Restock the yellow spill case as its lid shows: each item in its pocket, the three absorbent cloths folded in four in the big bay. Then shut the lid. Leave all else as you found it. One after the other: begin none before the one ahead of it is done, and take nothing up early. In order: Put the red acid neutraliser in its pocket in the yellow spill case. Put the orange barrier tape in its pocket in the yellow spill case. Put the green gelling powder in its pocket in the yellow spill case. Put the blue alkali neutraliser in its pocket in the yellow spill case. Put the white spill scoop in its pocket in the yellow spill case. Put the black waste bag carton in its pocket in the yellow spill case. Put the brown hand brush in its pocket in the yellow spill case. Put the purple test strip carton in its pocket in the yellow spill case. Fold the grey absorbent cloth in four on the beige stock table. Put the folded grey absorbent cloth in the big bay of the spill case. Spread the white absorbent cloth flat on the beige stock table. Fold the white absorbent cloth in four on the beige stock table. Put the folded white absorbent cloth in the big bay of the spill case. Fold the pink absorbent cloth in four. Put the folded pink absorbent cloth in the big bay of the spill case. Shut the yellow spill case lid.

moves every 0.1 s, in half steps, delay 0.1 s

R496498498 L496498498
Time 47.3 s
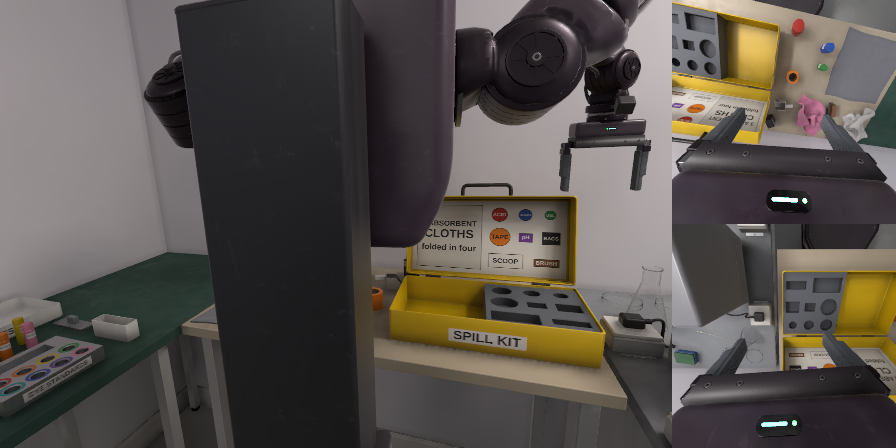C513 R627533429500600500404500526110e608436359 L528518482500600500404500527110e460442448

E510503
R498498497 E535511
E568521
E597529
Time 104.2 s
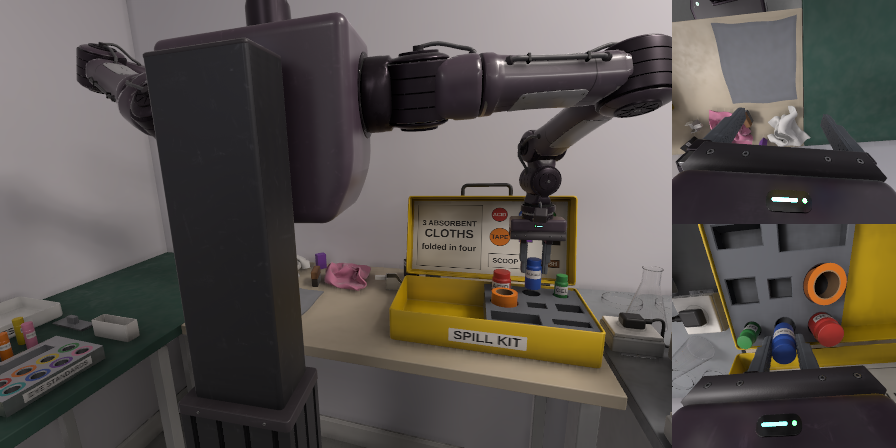C513 R612586454500600499406500534032e605486386 L424541513500600500414500551110e368456466

hold
hold
hold
hold
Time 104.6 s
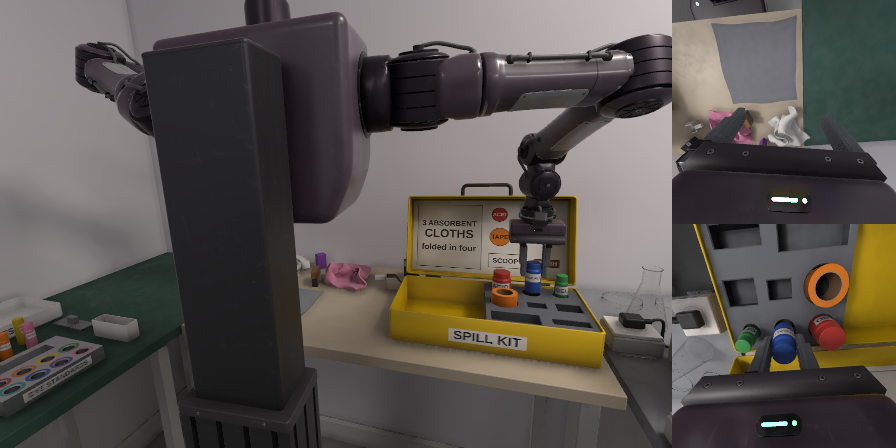C513 R612587453500600500406500534032e605487386 L424541512500600500414500551110e368456466

R496498500
hold
R496496498
hold
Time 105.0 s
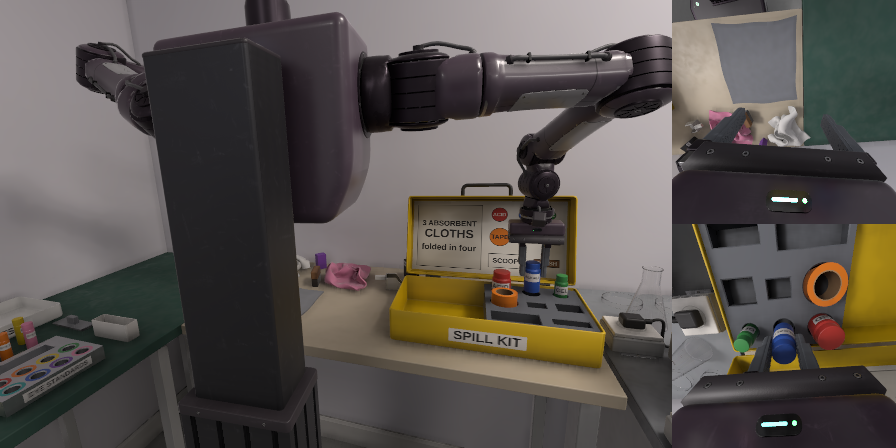C513 R611587454500600500406500534032e605486387 L424541512500600500414500551110e368456466

hold
hold
R498500498
R498504498
R498506496
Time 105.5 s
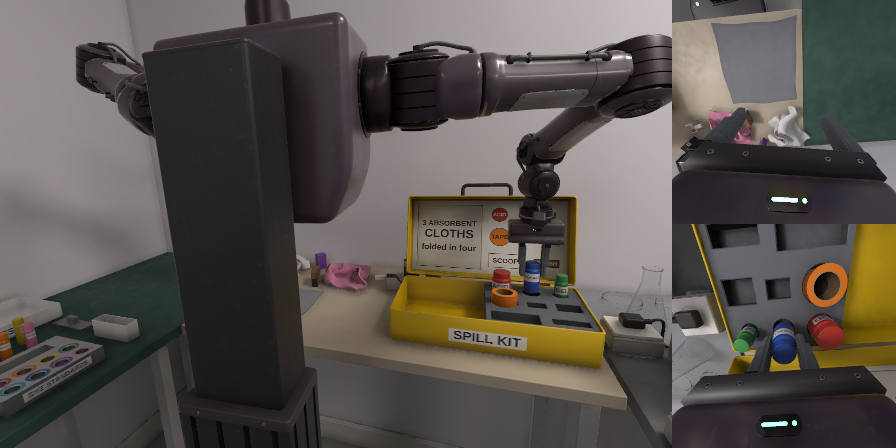C513 R611587454500600500406500534032e605487387 L424541512500600500414500551110e368456466

R500508496
R500508496
R498508498
R498508500
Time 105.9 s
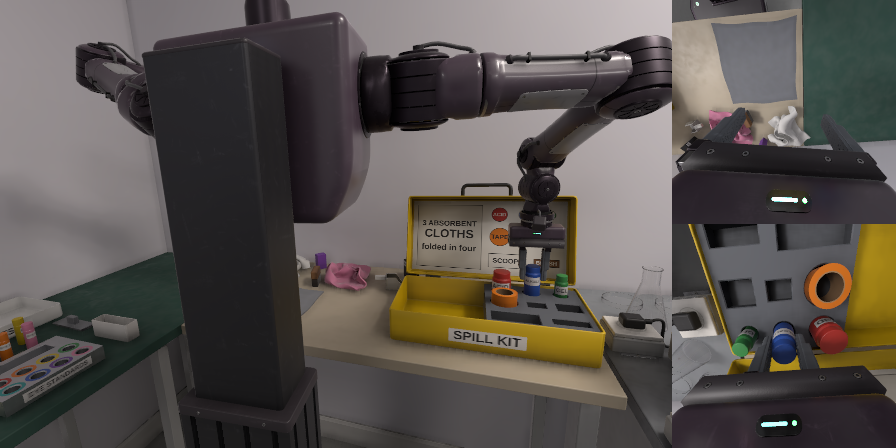C513 R611589453500600500406500534032e605487387 L424541512500600500414500551110e368456466

R498508500
R498508498
R498510498
R498510498
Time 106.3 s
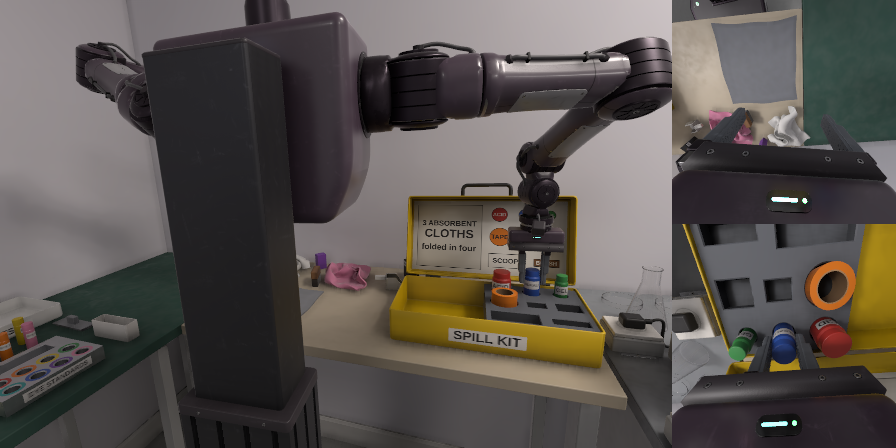C513 R611591454500600500406500534032e605487388 L424541512500600500414500551110e368456466

R498508498
R498508498
R498506498
R498498498
